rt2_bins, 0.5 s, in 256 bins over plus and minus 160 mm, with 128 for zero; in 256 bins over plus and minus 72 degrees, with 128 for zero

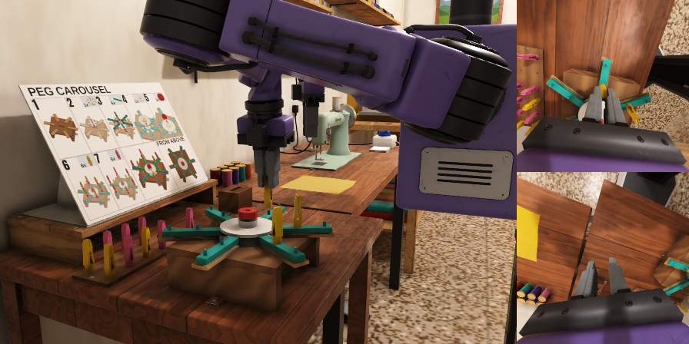R 380 -261 216, 0 0 -100, -45 89 0, 24. L 375 28 156, 0 -12 -99, -100 5 0, 11. Base. Camera 69 793 346, 38 -90 -21, -92 -39 -1

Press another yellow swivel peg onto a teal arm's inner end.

0 128 128 128 128 128 128 190 128 128 117 128 128 128 255 128 128 128
